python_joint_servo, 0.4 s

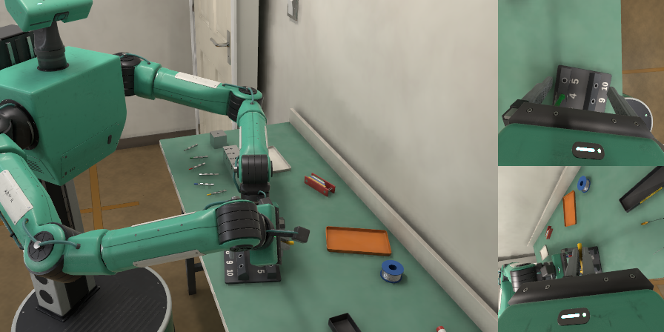R joints 75 24 -47 56 -84 83 6, 797 -145 208, 12 72 -68, 38 -67 -64, 7. L joints 81 15 -86 78 -100 69 4, 690 -49 66, 19 -31 -93, -86 -52 0, 110. Torso joints 564. Camera 1077 -870 857, -38 77 -51, 89 45 1
right.servo_j([1.301, 0.424, -0.826, 0.981, -1.464, 1.456, 0.102])
right.gripper.move(0.007)
left.servo_j([1.418, 0.263, -1.497, 1.358, -1.749, 1.198, 0.065])
left.gripper.move(0.110)
torso.move(0.564)

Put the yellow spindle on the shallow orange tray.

right.servo_j([1.301, 0.424, -0.826, 0.980, -1.464, 1.456, 0.102])
right.gripper.move(0.000)
left.servo_j([1.458, 0.294, -1.418, 1.424, -1.728, 1.191, 0.276])
left.gripper.move(0.040)
